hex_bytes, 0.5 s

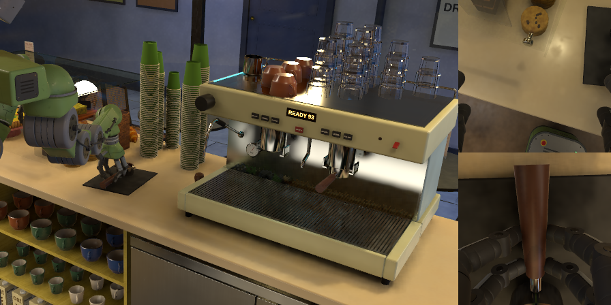R -396 868 2003, 3 100 9, -94 0 35, 17, tips 18 -16 145, 18 16 146, -18 15 146, -18 -15 146. L -653 647 1984, 13 88 45, 96 0 -27, 126, tips 18 74 147, 18 -74 147, -18 -74 147, -18 74 147. Camera 901, 2 35 94, 100 -6 0

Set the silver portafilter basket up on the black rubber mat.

80F7FE87C7EF80F802DA78006A68A78009FD92E8009ED92E80061692C7FC8017FB800800800000800800800800800800800800800800800800
